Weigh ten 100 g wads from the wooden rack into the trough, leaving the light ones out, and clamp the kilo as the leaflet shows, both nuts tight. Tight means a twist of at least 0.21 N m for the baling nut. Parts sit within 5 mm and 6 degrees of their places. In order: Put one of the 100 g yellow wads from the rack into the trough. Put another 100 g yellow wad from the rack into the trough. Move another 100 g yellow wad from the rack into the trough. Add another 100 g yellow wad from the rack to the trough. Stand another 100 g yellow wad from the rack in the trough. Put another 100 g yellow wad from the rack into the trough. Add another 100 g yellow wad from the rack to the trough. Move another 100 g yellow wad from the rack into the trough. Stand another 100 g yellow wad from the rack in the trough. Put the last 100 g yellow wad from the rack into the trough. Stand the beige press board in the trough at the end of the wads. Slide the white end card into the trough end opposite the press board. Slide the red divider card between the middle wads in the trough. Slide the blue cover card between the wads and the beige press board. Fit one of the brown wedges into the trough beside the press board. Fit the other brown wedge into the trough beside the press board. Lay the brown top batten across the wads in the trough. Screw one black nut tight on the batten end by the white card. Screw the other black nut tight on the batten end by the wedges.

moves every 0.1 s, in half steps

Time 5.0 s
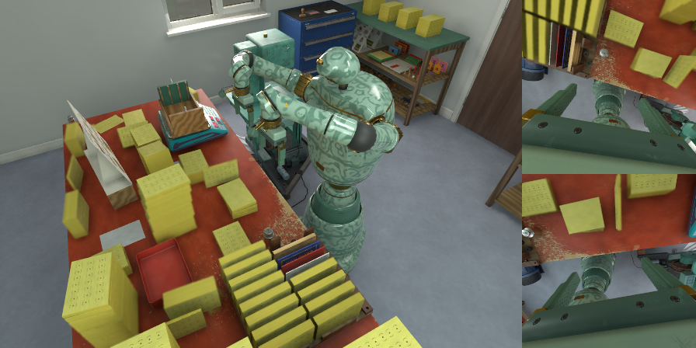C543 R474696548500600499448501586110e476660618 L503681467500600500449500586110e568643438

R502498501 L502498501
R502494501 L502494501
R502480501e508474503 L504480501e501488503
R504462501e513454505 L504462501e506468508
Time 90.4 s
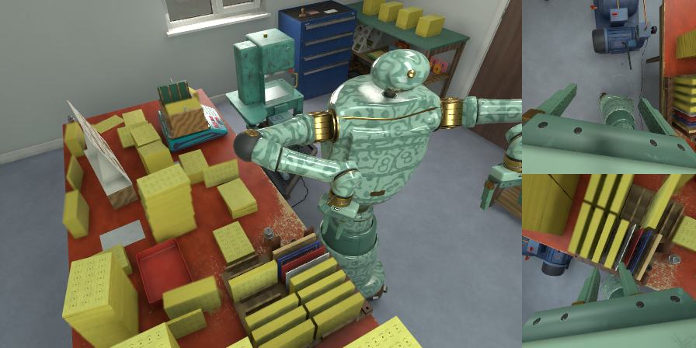C543 R548711400488597479412499548033e486644433 L676691409503597476401500487110e731644465

B503505507
hold
hold
hold
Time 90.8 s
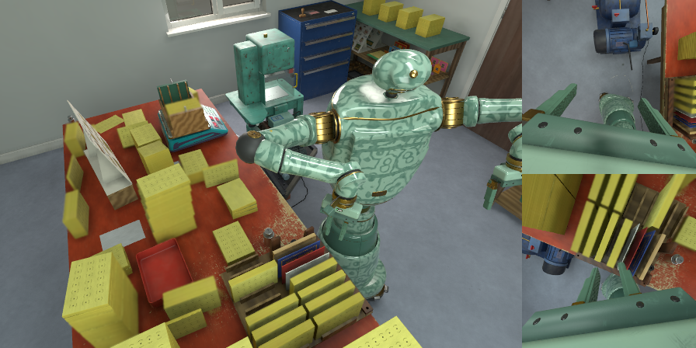C543 R549711400488597479412500548033e488644431 L677690409503597476401500486110e733644466

hold
R501504498500502500505
R500526481503514497500
R500552464507526492500
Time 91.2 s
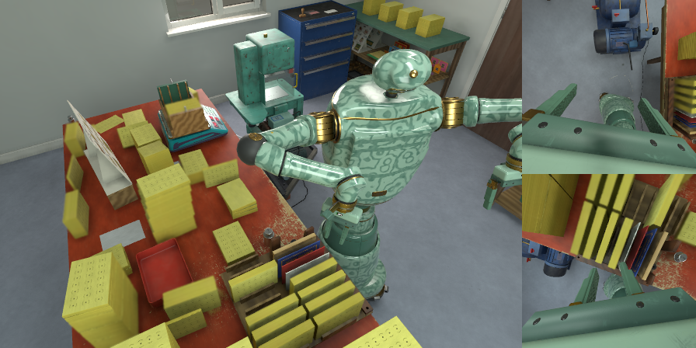C543 R550715397488597481416500554038e489645430 L677690409503597476401500486110e733644466

R499564453508532490500
R500566451508532490500
R499564453508532490500
R499564453508532490500
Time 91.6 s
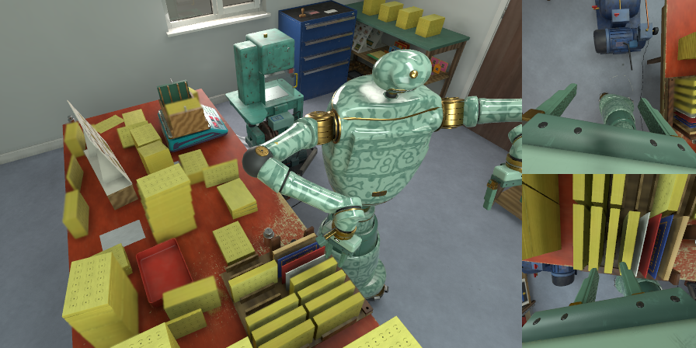C543 R549729387492599491431501573038e492652424 L677690409503597476401500486110e733644466

R499564453508532488500
R500566451508534488500
R502566452508534490500
R502560456505530491500
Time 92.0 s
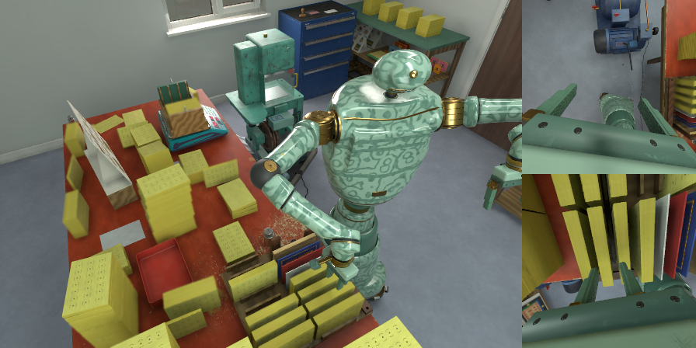C543 R549742377497600498449500586038e497660419 L677690409503597476401500486110e733644466

R502536471502518494500
hold
hold
hold
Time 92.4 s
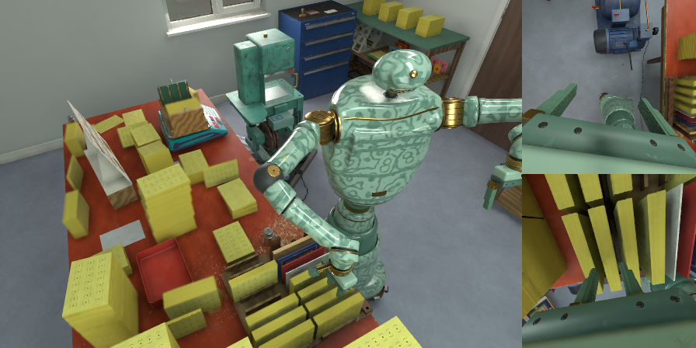C543 R550747374499600500456500590038e499663417 L677690409503597476401500486110e733644466

hold
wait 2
R501500498
hold
hold
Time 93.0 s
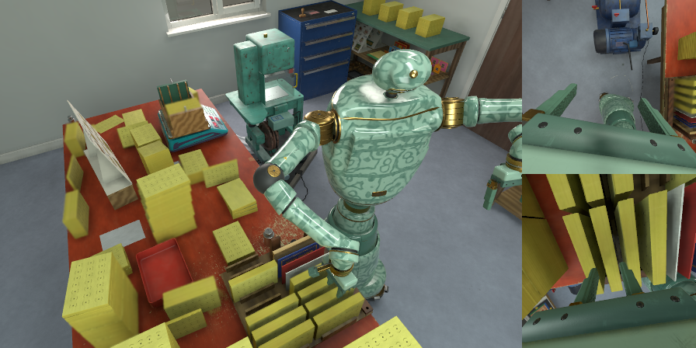C543 R550747373500600500456500590038e500663417 L677691409503597476401500486110e733644466

hold
R501536504
R502572507
R502572507
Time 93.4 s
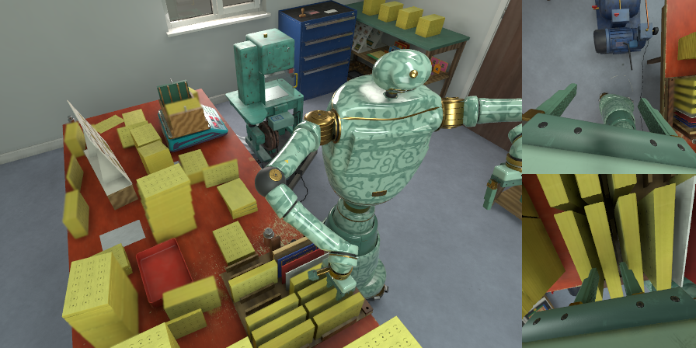C543 R550755374499600500456500590038e501667416 L677691409503597476401500486110e733644466

R499552502
R499526502
hold
hold
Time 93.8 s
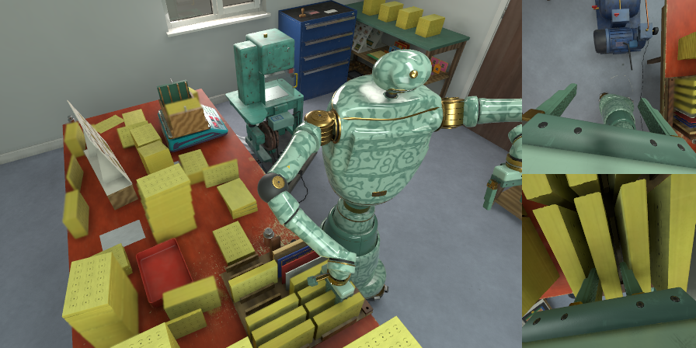C543 R550762374499600500456500590038e502671416 L677690409503597476401500486110e733644466

R500500500500500500484
hold
hold
hold
